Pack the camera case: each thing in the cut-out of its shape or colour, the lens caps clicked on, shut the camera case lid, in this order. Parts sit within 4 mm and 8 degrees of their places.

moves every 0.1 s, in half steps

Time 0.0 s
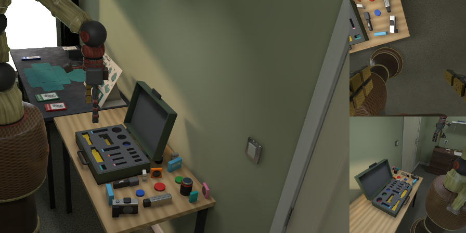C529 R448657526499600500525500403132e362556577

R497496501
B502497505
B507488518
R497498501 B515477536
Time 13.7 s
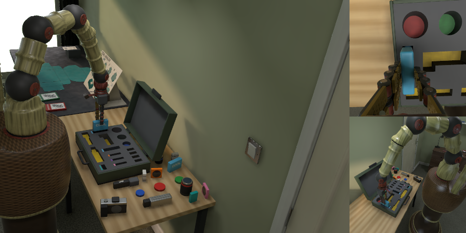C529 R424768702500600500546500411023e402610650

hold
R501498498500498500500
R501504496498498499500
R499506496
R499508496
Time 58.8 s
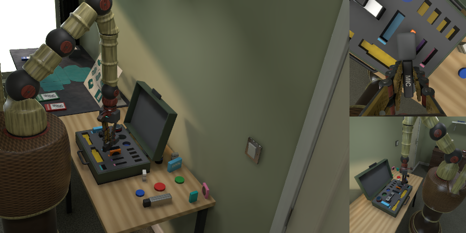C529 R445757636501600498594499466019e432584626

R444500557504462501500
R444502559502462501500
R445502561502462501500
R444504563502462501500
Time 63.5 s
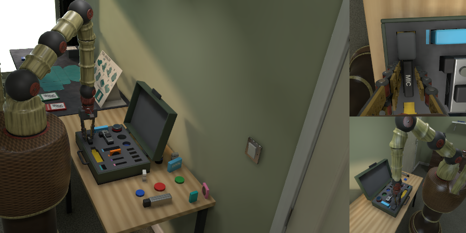C529 R411780677500600500588500547027e406607664

hold
R501478498
R504460495500500500508
R520452486
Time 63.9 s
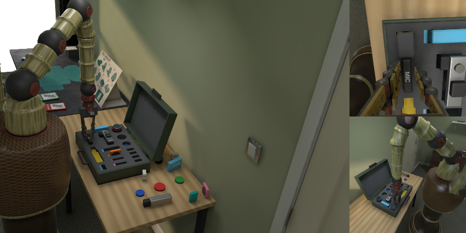C529 R412776676500600500588500547027e406603662

R538462469500502500500
R567470453500506500500
R585480438500510500500
R595484433500512500500
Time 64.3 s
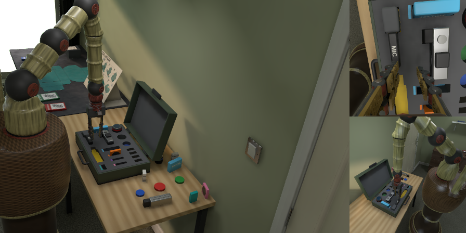C529 R426771667500600500590500543035e415598654

R596490431500512500500
R597490432500512500500
R597492432500512500500
R597494432500512500500
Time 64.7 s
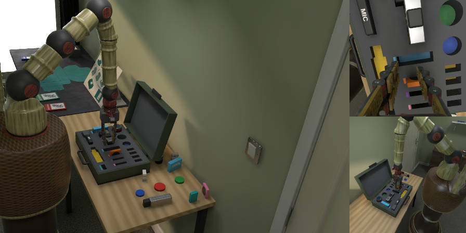C529 R445769653499600500594501535035e431597641

R597496432499512497500
R597498432499514497500
R597500432499514497500
R597502432500514500500
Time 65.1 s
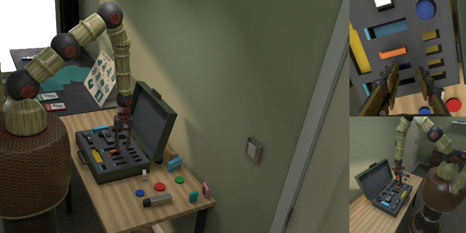C529 R465770640500600500596500527035e444598628

R597504432500512500500
R597508432500512500500
R596514431499510497500
R590524436499510497500
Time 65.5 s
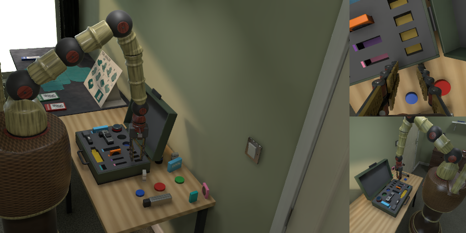C529 R484772626499600500598501519035e455602614

R578534444499508497500
R553542463499506497500
R525540483
R506524496
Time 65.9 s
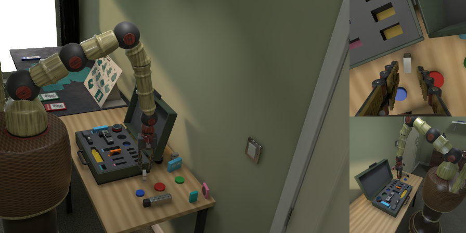C529 R494781619499600500599501515035e463610608

hold
hold
hold
hold
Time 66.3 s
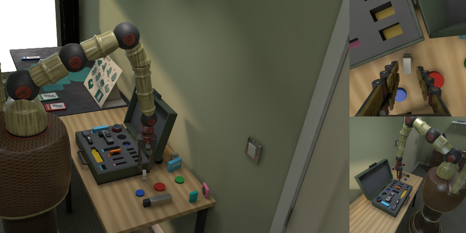C529 R494781619500600499599500515035e463611608

hold
hold
R497498503
hold
R497498501
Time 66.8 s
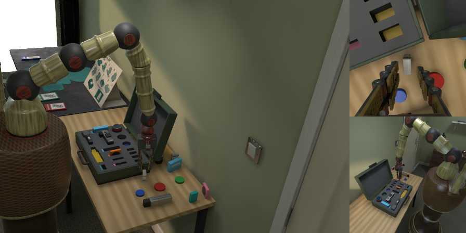C529 R494781620500600499599500515035e463612609

hold
hold
R496516501500502500500
R496534501501504503474
R494540500
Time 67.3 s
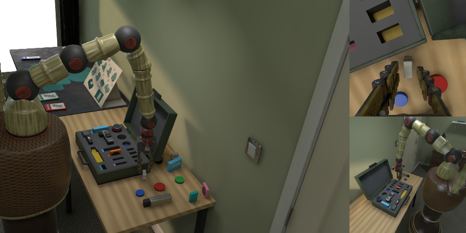C529 R493785620499600499599501514035e465615609

R500530500
R498516499
hold
hold
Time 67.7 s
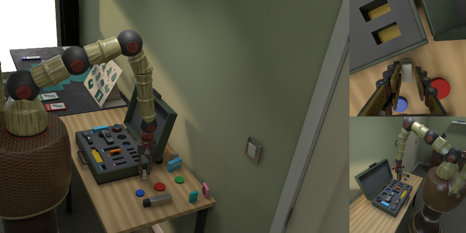C529 R494790620499600500599501514027e466619610

hold
hold
hold
hold
R497476501501504498500
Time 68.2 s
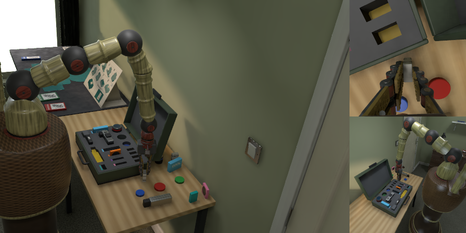C529 R494789620499600500599501514017e466619610

R496450501501512498500
R494426504500524500500
R490416509499534502500
R488416521500538500500
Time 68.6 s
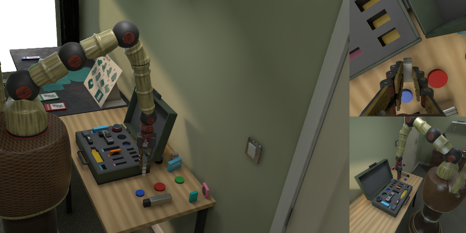C529 R493777621500600500600500499017e461608609

R484424528500540500500
R479438537499540502500
R475450542499540502500
R473462548500540500500
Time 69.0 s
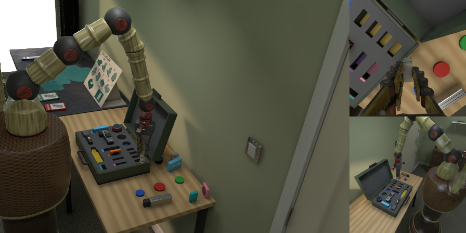C529 R489764628500600500596500471017e453597612

R470470551500540500500
R467480554502540501500
R468486557502540501500
R468494557502540501500
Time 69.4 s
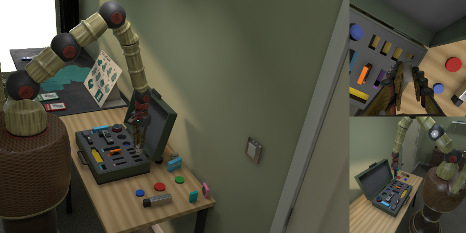C529 R483760639500600500584500445017e447594618

R467498558500540500500
R464502562500540500500
R463508564502540501500
R463518564502540501500
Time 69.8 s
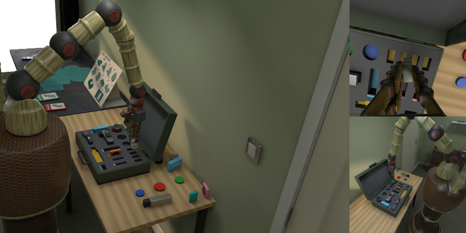C529 R477761651500600499568499426017e442595627

R467530560502538501500
R475536542502528501500
R487538519502518501500
R497524503
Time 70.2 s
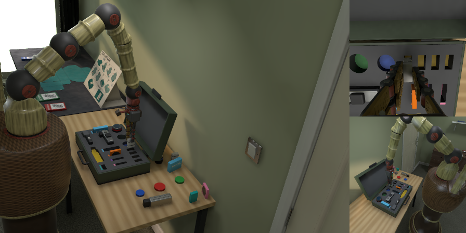C529 R472769662500600499548500412017e441602635

hold
hold
hold
R499496497
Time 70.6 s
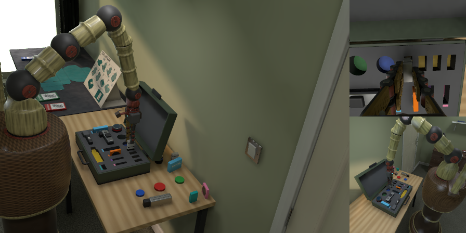C529 R471770662500600500547500412017e442603636

hold
hold
R502496494
hold
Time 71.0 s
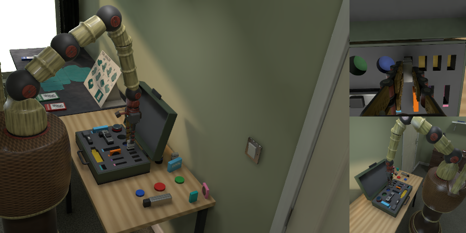C529 R472770662500600500547500412017e442603636

hold
hold
hold
R499498497
R499502497
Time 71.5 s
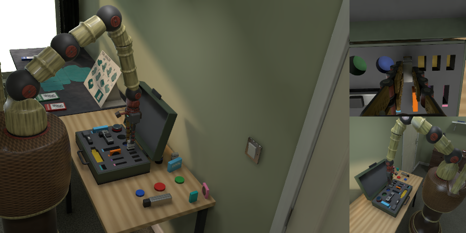C529 R472770662500600500547500412017e442603636

R499506497502502501500
R499508497
R499508496
R499506497
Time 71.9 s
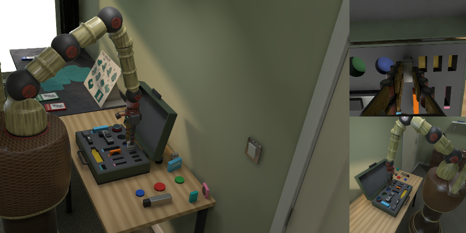C529 R472772661499600501546501411017e443605636

R499506497
R499506497
R499508496
R499508497
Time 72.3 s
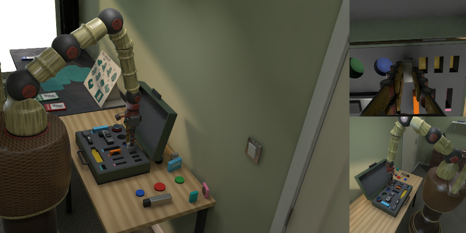C529 R471774662499600501546501411017e443606637

R499508497
R499506497
R499506497
R499506497
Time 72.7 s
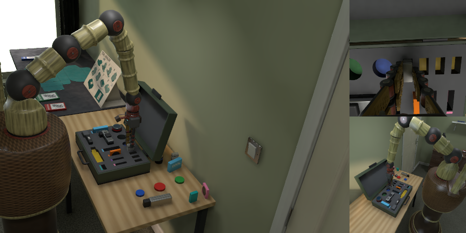C529 R471776661499600501546501411017e444608637

R499508497
R501508496
R501506496500500500510
R501502498500500500509
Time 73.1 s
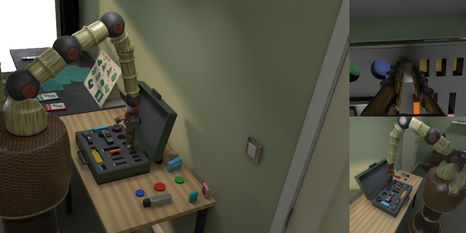C529 R472779661499600500546501411017e445610638

hold
hold
hold
hold
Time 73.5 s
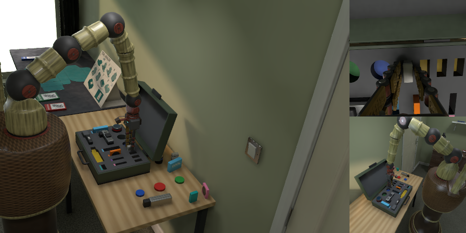C529 R472779662499600500546501411026e445610638

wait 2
R499480496
R500464494500500500528
R509458480
R516468459
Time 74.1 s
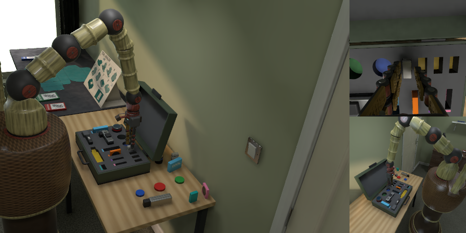C529 R472774660500600500547501411026e444606636

R532480431500502500500
R543492411
R551500401500502500500
R549504401500502500500
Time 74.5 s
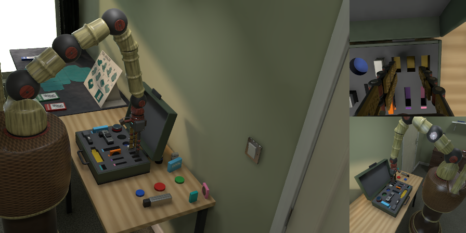C529 R480772644499600501545501411048e450604624

R549506401
R549510401498504499500
R549512401
R548512402499504497500
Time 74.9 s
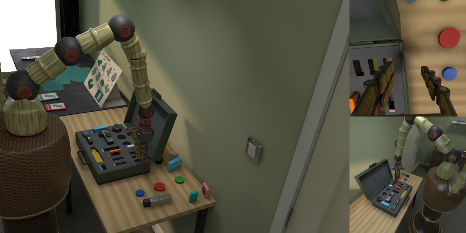C529 R490775625499600501544501410054e459606610

R548512402
R547512402498502499500
R548512402498502499500
R548512402498504499500
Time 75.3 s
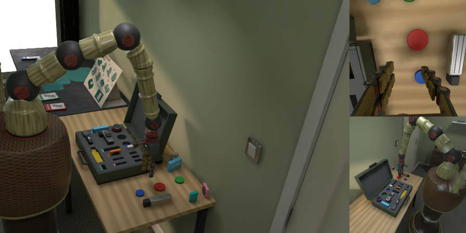C529 R500778605499600501542501409054e465609596

R548514402
R545514406499502497500
R543516413499502497500
R536516426
